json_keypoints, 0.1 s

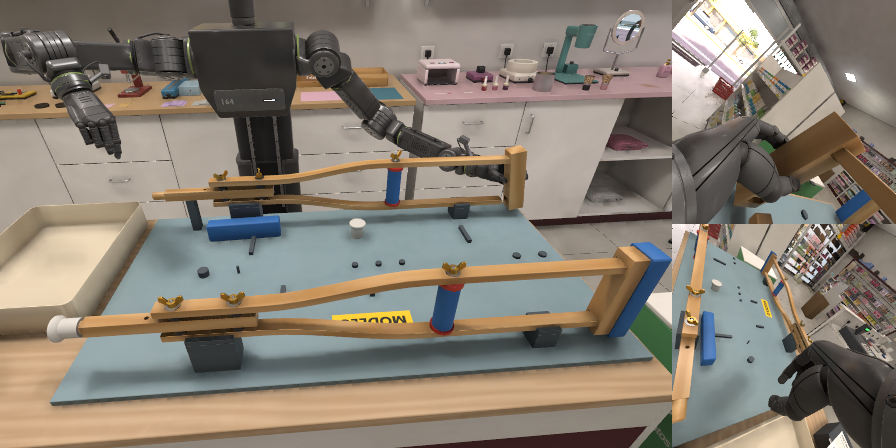R 472 -230 265, 0 0 -100, 71 70 0, 9, tips 12 24 104, 13 54 105, 6 36 63, -8 34 56, -18 33 50. L 377 679 112, 100 1 2, 1 -100 -4, 31, tips 10 -17 104, 22 -60 105, 11 -62 105, -8 -36 47, -18 -35 43. Base. Camera 1203 166 551, -83 5 -55, 7 100 -1
{"right": {"points": [471.6, -230.9, 384.7, 461.4, -240.6, 264.6, 481.9, -220.3, 264.7], "thumb": [12.2, 23.8, 104.0], "index": [12.8, 54.3, 105.4], "middle": [5.6, 36.2, 62.5], "ring": [-8.5, 33.7, 55.5], "little": [-18.2, 33.2, 49.7]}, "left": {"points": [256.9, 678.4, 110.3, 377.1, 653.6, 111.2, 376.8, 704.5, 113.5], "thumb": [9.9, -17.5, 104.0], "index": [22.2, -60.1, 105.2], "middle": [10.5, -61.8, 105.1], "ring": [-8.4, -35.8, 46.9], "little": [-18.3, -35.4, 42.8]}, "base": [0.0, 0.0, 0.000]}

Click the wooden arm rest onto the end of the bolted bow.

{"right": {"points": [472.0, -231.1, 384.4, 461.8, -240.6, 264.4, 482.4, -220.3, 264.5], "thumb": [12.3, 24.2, 104.0], "index": [12.7, 53.6, 105.4], "middle": [5.6, 36.2, 62.7], "ring": [-8.5, 33.7, 55.6], "little": [-17.9, 33.2, 49.5]}, "left": {"points": [257.0, 678.5, 109.5, 377.0, 661.0, 110.6, 376.8, 697.2, 112.2], "thumb": [17.9, -56.5, 87.0], "index": [17.7, -41.1, 98.9], "middle": [4.6, -39.9, 96.1], "ring": [-8.8, -35.2, 47.4], "little": [-18.0, -35.5, 42.9]}}
